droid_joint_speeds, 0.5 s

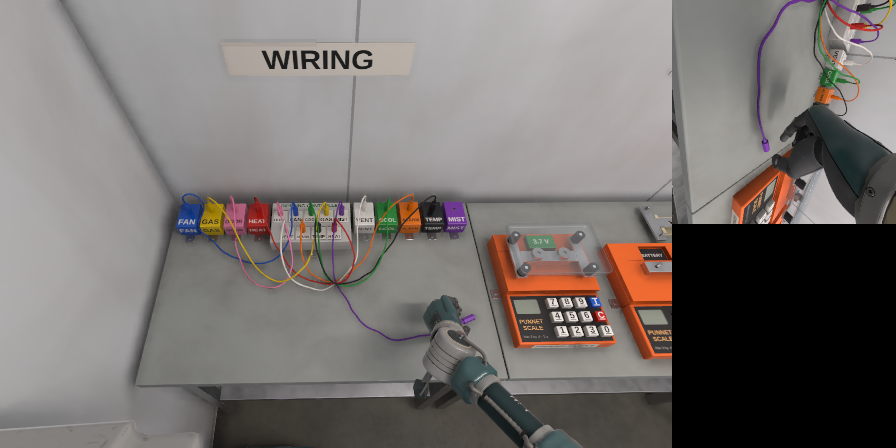R joints 88 99 -118 125 22 -49 3, 394 -463 65, 19 -74 -65, 80 50 -34, 12, tips 15 28 124, 15 67 126, 6 43 74, -10 40 66, -22 39 59. Torso joints 684. Base. Camera 114 -176 910, 54 -2 -84, -2 -100 1

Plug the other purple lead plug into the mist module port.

[-0.09, -0.16, -0.31, -0.05, -1.01, -0.17, 1.32, 0.88, 0.000, 0.000, 0.000, 0.000, 0.000, 0.000, 0.000, 0.000, 0.000, 0.000, 0.000, 0.000, 0.000, 0.000, 0.000, 0.008, 0.000, 0.000, 0.000]
